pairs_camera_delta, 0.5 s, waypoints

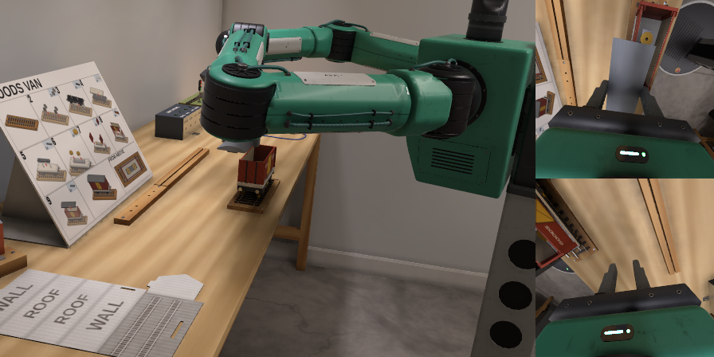R -97 -122 1453, -8 94 32, -88 -22 43, 30. L -58 -87 1246, -9 95 31, 97 15 -17, 59. Base. Camera 463, 8 -94 -32

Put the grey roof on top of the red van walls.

R: position x=+0 y=+0 z=+0 | L: position x=+40 y=+5 z=+53 rotation rx=+0.4 ry=-1.0 rz=-0.8 grip=-5 | base forward=+0 left=+0 turn_left=+0.0
